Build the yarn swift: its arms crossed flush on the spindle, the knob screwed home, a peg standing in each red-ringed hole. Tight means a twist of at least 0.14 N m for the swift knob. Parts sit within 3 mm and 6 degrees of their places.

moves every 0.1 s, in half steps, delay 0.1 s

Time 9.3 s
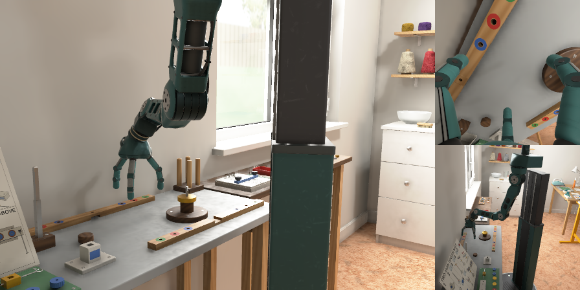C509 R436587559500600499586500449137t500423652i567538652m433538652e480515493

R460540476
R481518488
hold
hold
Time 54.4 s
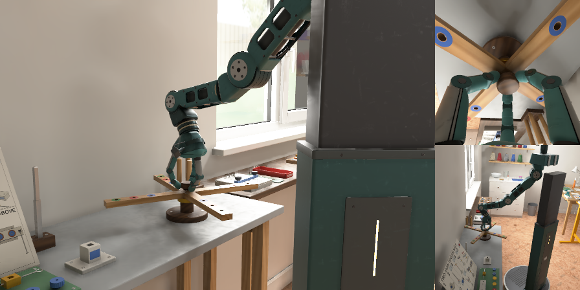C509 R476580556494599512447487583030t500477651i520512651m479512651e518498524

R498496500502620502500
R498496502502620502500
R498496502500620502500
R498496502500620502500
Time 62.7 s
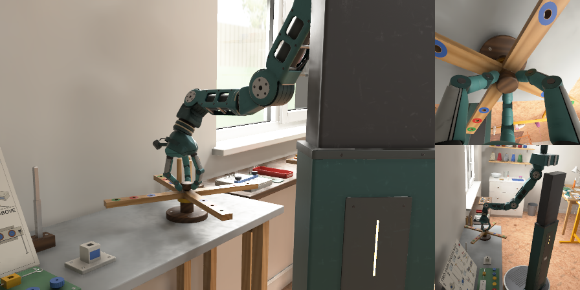C509 R476580556514599504592486537031t500476651i521512651m479512652e532509516

R500496502502612502500
R498496502502590502500
R498496500502560500500
R498496500500532500500
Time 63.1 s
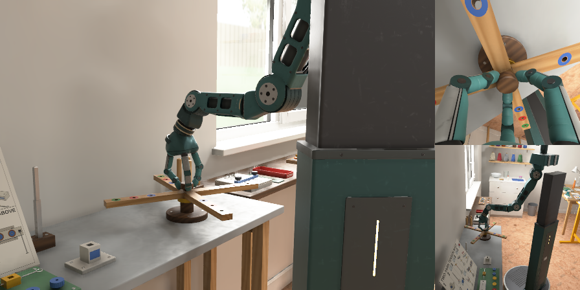C509 R476580556513599495592486463031t500476651i521512651m479512652e535512511

hold
hold
hold
Rt500510496i487492494m514491493
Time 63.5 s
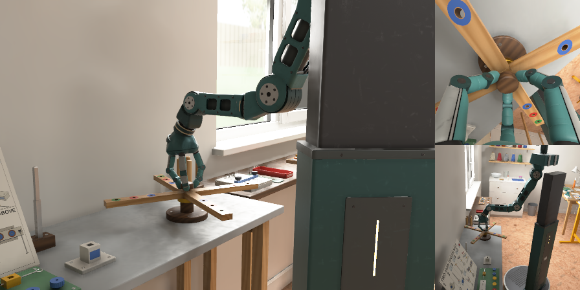C509 R476580556512599493585486450030t500477651i521512651m479512652e535512510

R498496500500494500500t500501500i499500500m501500500
R498496500500478500500t500499500i501500500m499500500
R500496500500458500500t500498500i501501500m499501500
R502500498500426498500t500498499i501501499m499500499
R502502498498398498500t500497499i501501499m499501499
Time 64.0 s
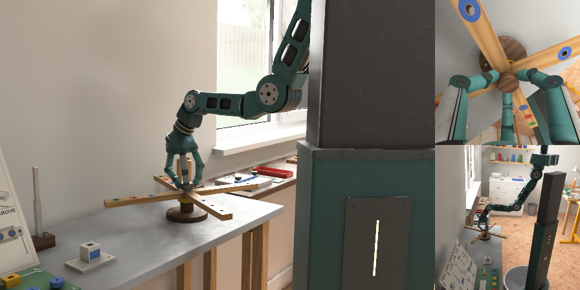C509 R476580556513599495592487463036t500475652i523513652m477513653e535512511

R501502496498384498500t500497500i502501500
R502500498498382500500
R502500498498380500500m498501500
R502500498500380500500i502501500
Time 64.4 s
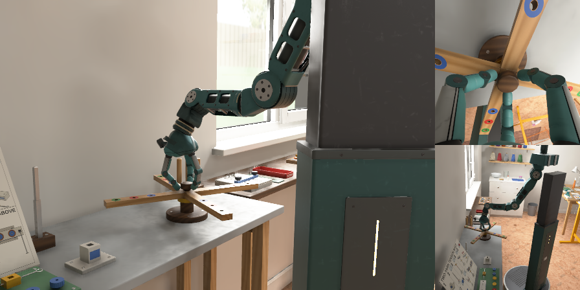C509 R476580556514599506591485539040t500471651i524514652m476514652e533509515

R502500500500380500500t500499501
R500500500498380500500t500498501
R500498500498380500500i501501501
R502498500500380500500m499500500
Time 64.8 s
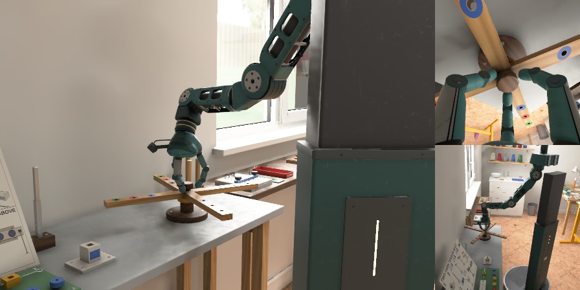C509 R477580556504599514528486595043t500470652i526515652m474515652e526504521

R502500500500380500500
R500500500500380498500
R500500500500380498500
R500500502500382500500
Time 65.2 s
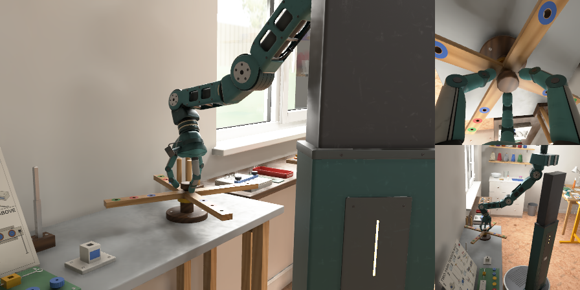C509 R477580556492599512445486582045t500469652i527516653m474515652e519498524

R500498502500382500500
R500498502500380500500
R500500500500380500500
R500502500500380498500
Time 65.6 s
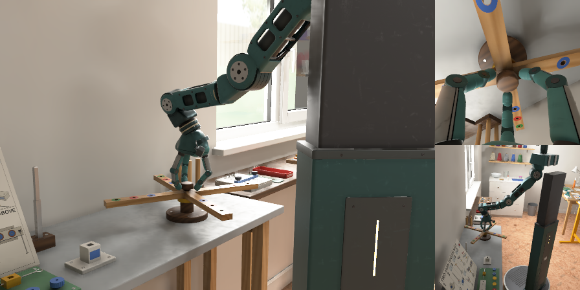C509 R476580556485599502402485511045t500469652i527515653m474515652e518499520

R498500500502380500500
R498500500502380500500
R502500500500380500500
R500500500500380500500
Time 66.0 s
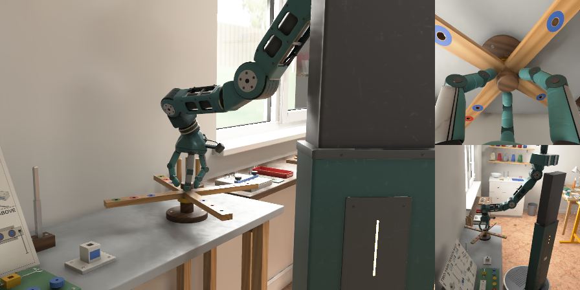C509 R476580556489599491421486440045t500469652i527515653m474515652e523505514

R500500500500380500500
R500500498500382500500
R500500500500382500500
R500500500500388502500
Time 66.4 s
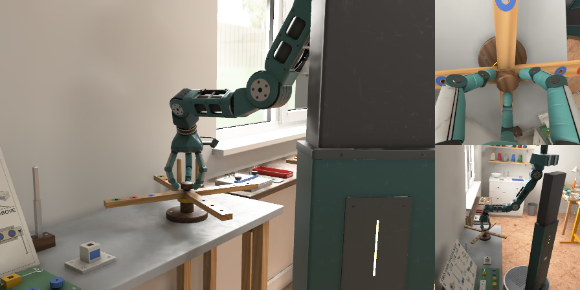C509 R476580556501599485506485401045t500469652i527515653m474515652e530510510

R498500502500412502500
R500500502502440502500
R500500500500468500500
R502500500500488500500
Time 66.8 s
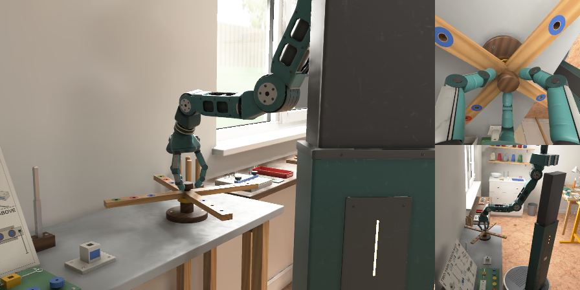C509 R476580556509599490565486425045t500469652i527515653m474515652e534512509

hold
hold
Rt500503500i497498500m502499501
R502500498500502500500t500505500i495497500m504498501
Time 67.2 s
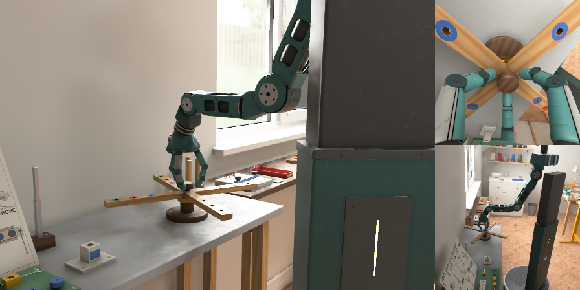C509 R476580556510599490569486429045t500469652i527515653m474515652e535512509

Rt500505500m504498500
R500500500500504500500t500505500i495497500m505497500
R500500500500518500500t500503499i496497498m505497498
R500500500500540498500t500510496i487492494m513493494
